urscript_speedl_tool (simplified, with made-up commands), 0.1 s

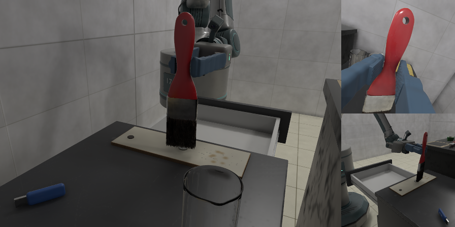R 17 93 501, -50 5 -86, -87 -3 50, 27. Camera 293, 1 36 93, 100 -3 0

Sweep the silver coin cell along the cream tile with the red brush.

speedl(in_tool([-0.001, 0.001, 0.000, -0.01, 0.07, 0.03]), a=5)
rq_move(221)
